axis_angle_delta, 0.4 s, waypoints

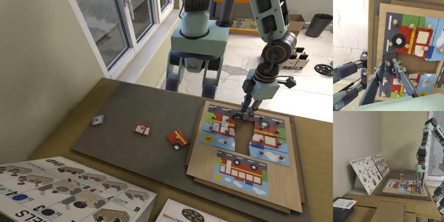R 361 300 49, 0 1 -100, 94 35 1, 31. Base. Camera 825 151 576, -57 -25 -78, -32 94 -7

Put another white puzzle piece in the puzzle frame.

position: 0.3 -1.1 2.6; rotation: 0.08 0.09 -0.99 0.1
